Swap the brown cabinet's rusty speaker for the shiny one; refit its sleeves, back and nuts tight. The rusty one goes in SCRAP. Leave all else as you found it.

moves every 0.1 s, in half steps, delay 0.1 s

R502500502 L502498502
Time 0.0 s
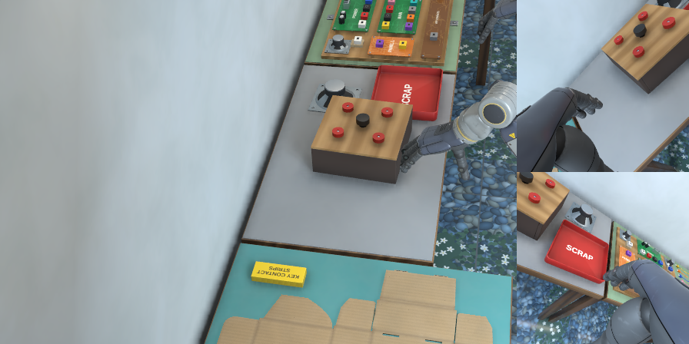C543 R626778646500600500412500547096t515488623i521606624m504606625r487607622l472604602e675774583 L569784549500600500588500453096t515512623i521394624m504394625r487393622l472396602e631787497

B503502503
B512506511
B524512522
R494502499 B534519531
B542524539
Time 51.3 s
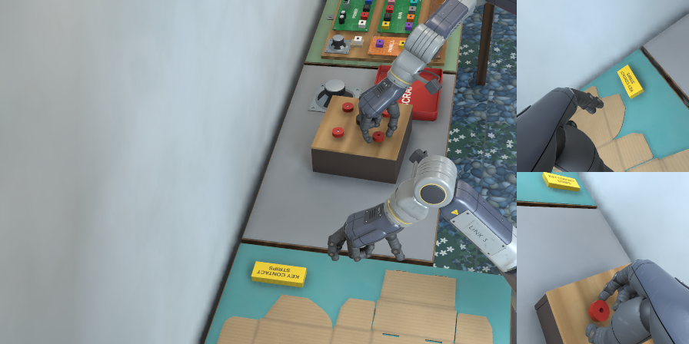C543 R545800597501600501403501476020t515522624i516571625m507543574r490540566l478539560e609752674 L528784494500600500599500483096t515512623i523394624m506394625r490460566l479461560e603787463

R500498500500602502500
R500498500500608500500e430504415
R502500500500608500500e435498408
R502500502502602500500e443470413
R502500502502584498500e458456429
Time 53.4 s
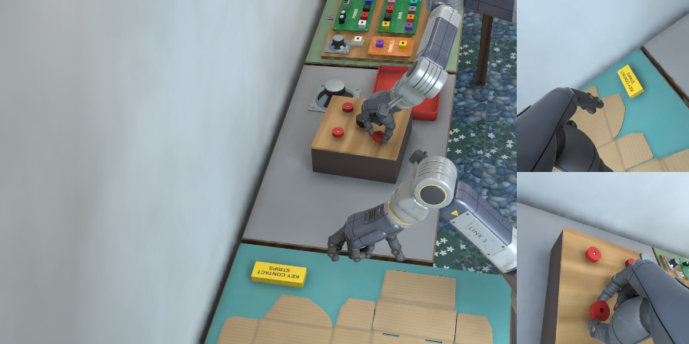C543 R545800597501600500425500566011t515529624i516566625m507543569r490540562l479540556e589741650 L528784493500600500599500483096t515512623i523394624m506394625r490460566l479461560e603787463

R503498504500400500500t501511497i501490497m500500497l500500498e560488580
R502500502500400500500t501512497i502488497m500500497r500501497l500501498
R502498502498402500500t501513497m500500497l500501498e566502569
R502498502498410500500m500501498r500501498l500501498
R502498502498420500500i502487497r500501498
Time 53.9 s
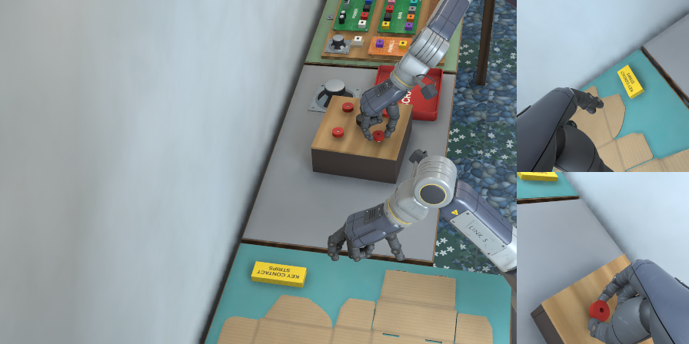C543 R545800597501600501403501477010t516529624i515566625m507544564r490541558l478541552e605738671 L528784494500600500599500483096t515512623i523394624m506394625r490460566l479461560e603787463

R500498500498426500500
R498498500498430500500
R500498500498430500500r500502499l500501500
R500498500498426500500e493564491
R500498500500418500500e478580473
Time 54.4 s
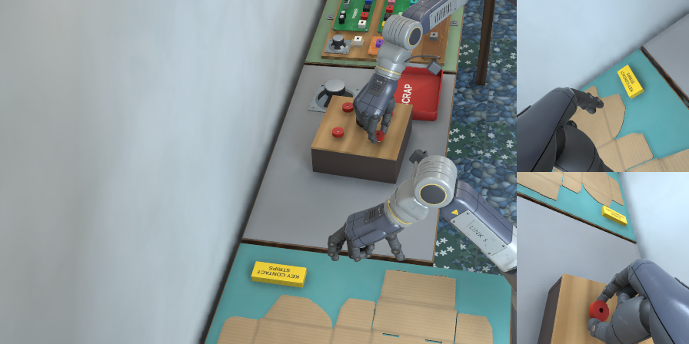C543 R545799597500600500440500420011t516529624i516565625m507544563r490543556l478542551e611744676 L528784494500600500599500483096t515512623i523394624m506394625r490460566l479461560e603787464

R502500500500412500500
R502500500500404500500
R504500499500404500500e439502438
R504498499500422500500
R502496500502446502500
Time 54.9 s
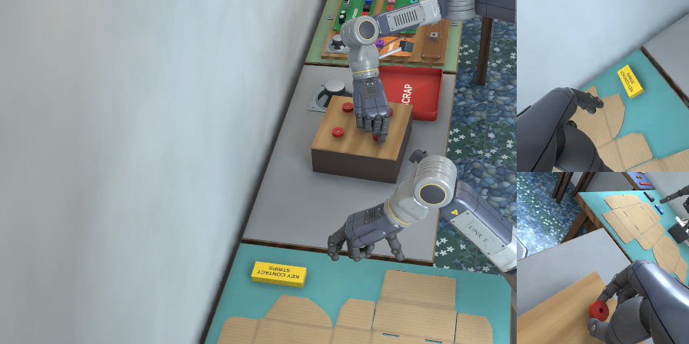C543 R545800597500600499520499402011t516529624i516565625m507544563r490543556l478542551e601756665 L528784494500600500599500483096t515512623i523394624m506394625r490460566l479461560e603787463

R502498500502472502500
R504498499502490500500
hold
Ri501489497m500501499
R502496500t499506499i500495499
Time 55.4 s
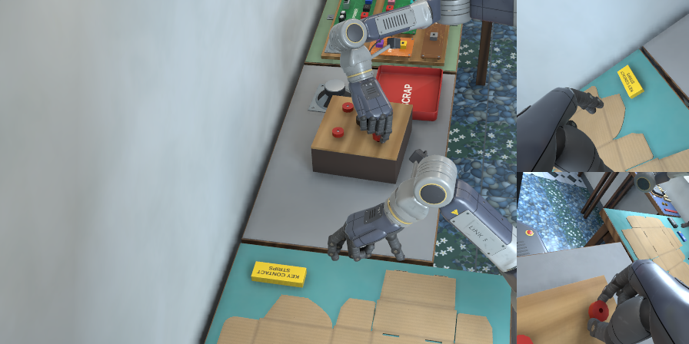C543 R545799597500600500538500408011t516529624i516565625m507544563r490543556l478542551e596755659 L528784494500600500599500483096t515512623i523394624m506394625r490460566l479461560e603787463

R502486500t499505499i500496499m500500501r500500501
R500478498500504500500r500499501l501499501e498484500
R493472493500518500500m500499502r500499502
R486474490500534502500
R479488483498554502500t500507498i501493498
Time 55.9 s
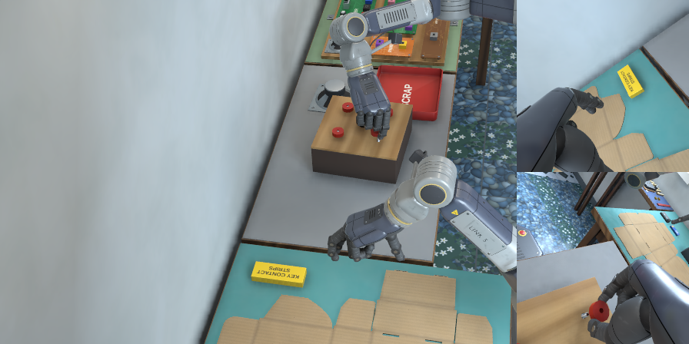C543 R543794595500600500529500404012t515528624i515566625m507544564r490542557l478541552e596752660 L528784494500600500599500483096t515512623i523394624m506394625r490460566l479461560e603787463

R475502477498568502500e520498526
R474508473501572504500t500508498i501492498
R472508472501574504500t500510498i501491498r499500499
R470510472499576504500t501511497i502489497m500501499
R472510472501574504500t501512497i502488497r500501499l500501499e494466497
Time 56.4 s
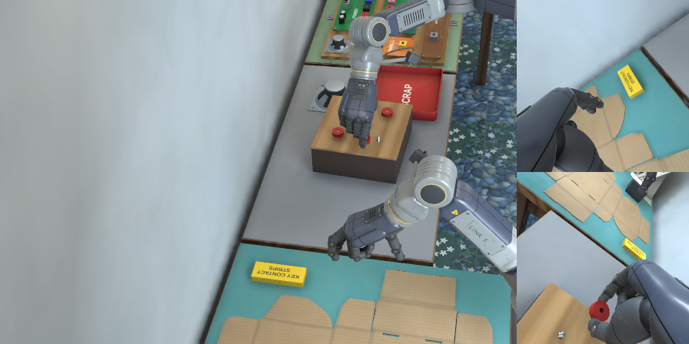C543 R535795588498600501464500407011t515529624i515566625m507544564r490542557l478541552e600751665 L528784494500600500599500483096t515512623i523394624m506394625r490460566l479461560e603787463

R474510473501574504500t501513496i502486496r500501499e484452486
R474512475501574504500t501514496i502485496m500500499
R477514477501574504500
R479512477500576502500r500500499
R481514480502576502500
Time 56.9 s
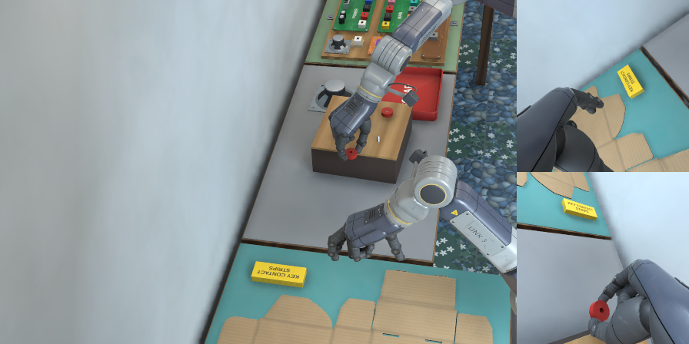C543 R528799581497600504412499452011t515530624i515566625m507545563r490543556l478542551e595740660 L528784494500600500599500483096t515512623i523394624m506394625r490460566l479461560e603787463

R481520482502568502500
R477540479500542502500e470516442
R479558481500518502500t500511497i502488497e477526455
R491568491t500508498i502491498e490536475
R500564500t499506499i501493499e496536488
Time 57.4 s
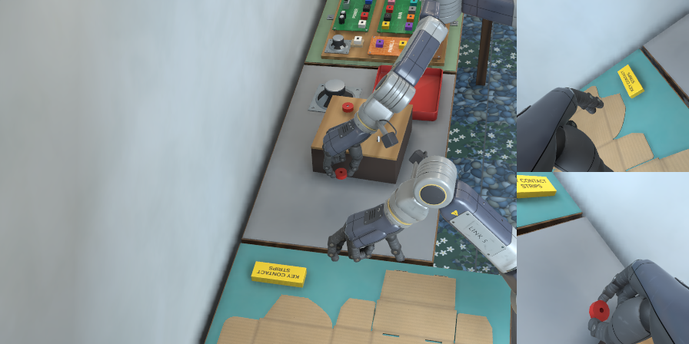C543 R522810576498600506400499492011t515529624i515566625m507545563r490543556l478542551e586742644 L528784493500600500599500483096t515512623i523394624m506394625r490460566l479461560e603787463

R502546502t500506499m500500501r500500501
R502532502i501493498l501499501
R502520500m500500502
R504514501r500499501
R502506502l500500501
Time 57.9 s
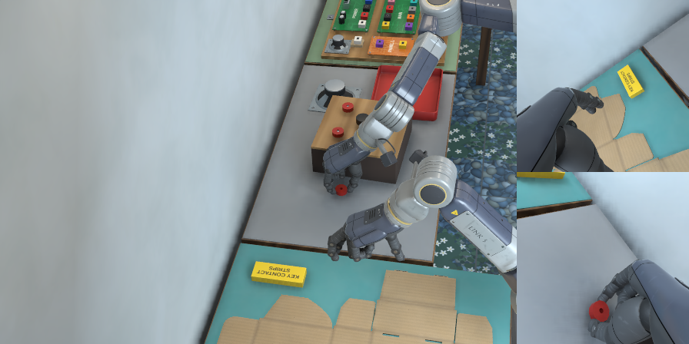C543 R522821576498600506400499492012t515528625i515566625m507545564r490543557l479541552e586749642 L528784493500600500599500483096t515512623i523394624m506394625r490460566l479461560e603787463

Rt501508498
Rt501509498i501492498
Rt501511497i501490497m500500499r500501499l500500499
Rt501507498i501493498
R502500502t500502500i500499500m499500500r500499500l501500500
Rt500499500i500502500m500500501r500499501l500500501
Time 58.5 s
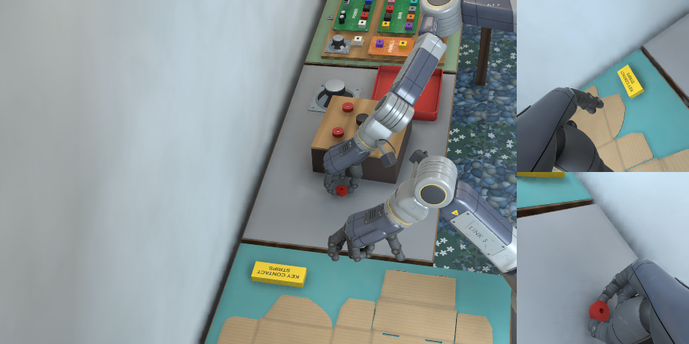C543 R522821576498600506400499492012t515528624i515565625m507545564r490543557l478541552e586750642 L528784494500600500599500483096t515512623i523394624m506394625r490460566l479461560e603787463

R502498502t500497500i500502500
R502494502t500496500i500503500
R502484502t500493500i500505500m500500501r500500501
R502468502t500494500i500504500m500499505r500498503l501498503
R502446502m499500506r500498503l501499503e501470506
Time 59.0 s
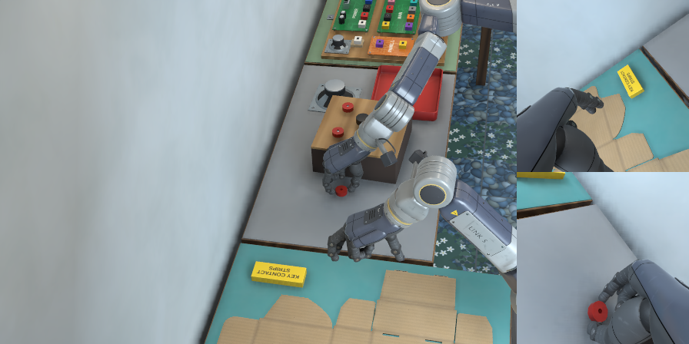C543 R521820576498600506400498492018t515524624i515571625m507545565r490542558l478541553e586749643 L528784494500600500599500483096t515512623i523394624m506394625r490460566l479461560e603787463

R505428505m499500506r500498503l500500502e501456510
R510418515m500499504r500500502l500500502e506454517
R517422524500508500500m500500502r500500502e512462525
R527434537498530498500m500500502r500500502l500500502e511462519
R537452549498552498500r500500502e508470511
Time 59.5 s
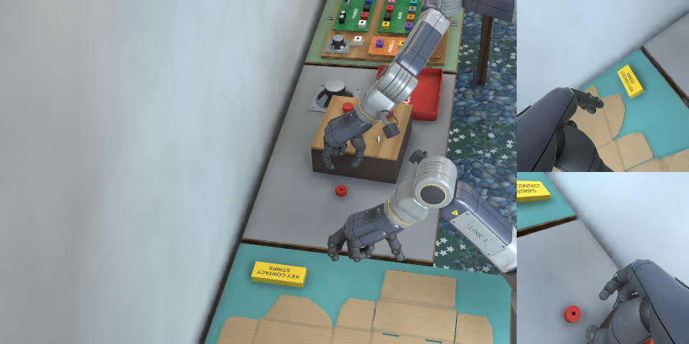C543 R523801578498600506400498494023t515520624i515573625m506544573r490540563l478540557e587738647 L528784493500600500599500483096t515512623i523394624m506394625r490460566l479461560e603787463

R545468562498566500500r500500502l500500502e508478511
R551480574498574500500r500501502l501499502e508484511
R556488581496578501500e510490517
R558492585496578501500e513494522
R560494584498576500500e513494520
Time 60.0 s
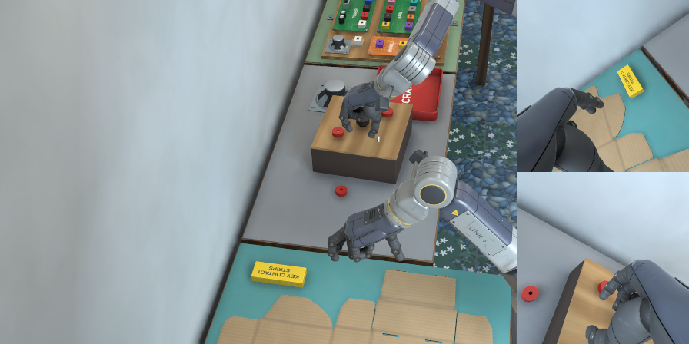C543 R536793596500600503416499554023t515520624i515573625m506544574r490540566l479539560e590732652 L528784493500600500599500483096t515512623i523394624m506394625r490460566l479461560e603787463

R560494582498574500500e517472518
R553494575498568500500e522444515
R543494561500556500500e521438507
R532496542500538500500e512466502
R520498526500524500500
